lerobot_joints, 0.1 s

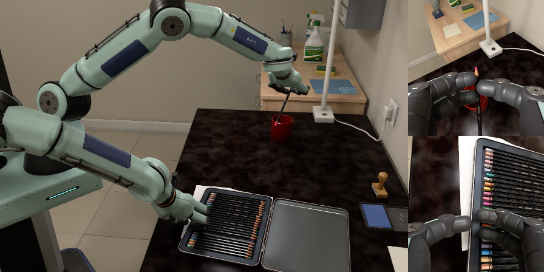R joints -37 77 16 77 -10 30 -3, 427 404 20, -15 51 -85, 79 58 21, 7, tips 0 -17 159, 15 9 159, -15 15 161. L joints 29 36 -47 77 -55 41 160, 273 967 234, -36 68 -64, 92 36 -13, 0, tips 0 12 159, 15 -8 160, -15 -8 160. Torso joints 469. Camera 1155 -83 785, -70 52 -48, 60 80 -2
{"right_j1.pos": -36.7, "right_j2.pos": 76.8, "right_j3.pos": 15.8, "right_j4.pos": 77.3, "right_j5.pos": -10.4, "right_j6.pos": 30.1, "right_j7.pos": -2.9, "right_grip.pos": 4, "right_thumb_x.pos": 0.0, "right_thumb_y.pos": -17.3, "right_thumb_z.pos": 158.9, "right_index_x.pos": 15.2, "right_index_y.pos": 8.9, "right_index_z.pos": 159.0, "right_middle_x.pos": -15.2, "right_middle_y.pos": 15.0, "right_middle_z.pos": 160.6, "left_j1.pos": 29.0, "left_j2.pos": 36.1, "left_j3.pos": -47.5, "left_j4.pos": 77.3, "left_j5.pos": -54.8, "left_j6.pos": 41.4, "left_j7.pos": 160.4, "left_grip.pos": 0, "left_thumb_x.pos": 0.0, "left_thumb_y.pos": 12.3, "left_thumb_z.pos": 159.1, "left_index_x.pos": 15.2, "left_index_y.pos": -8.2, "left_index_z.pos": 160.4, "left_middle_x.pos": -15.2, "left_middle_y.pos": -8.4, "left_middle_z.pos": 160.5, "t1.pos": 469.2}

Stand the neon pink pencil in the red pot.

{"right_j1.pos": -36.7, "right_j2.pos": 76.8, "right_j3.pos": 15.8, "right_j4.pos": 77.3, "right_j5.pos": -10.4, "right_j6.pos": 30.1, "right_j7.pos": -2.9, "right_grip.pos": 3, "right_thumb_x.pos": 0.0, "right_thumb_y.pos": -15.8, "right_thumb_z.pos": 157.7, "right_index_x.pos": 15.2, "right_index_y.pos": 9.5, "right_index_z.pos": 158.9, "right_middle_x.pos": -15.2, "right_middle_y.pos": 12.4, "right_middle_z.pos": 159.0, "left_j1.pos": 32.5, "left_j2.pos": 40.1, "left_j3.pos": -50.7, "left_j4.pos": 72.5, "left_j5.pos": -53.7, "left_j6.pos": 41.8, "left_j7.pos": 166.2, "left_grip.pos": 0, "left_thumb_x.pos": 0.0, "left_thumb_y.pos": -0.5, "left_thumb_z.pos": 150.9, "left_index_x.pos": 15.2, "left_index_y.pos": 1.8, "left_index_z.pos": 154.4, "left_middle_x.pos": -15.2, "left_middle_y.pos": 3.1, "left_middle_z.pos": 153.9, "t1.pos": 469.2}
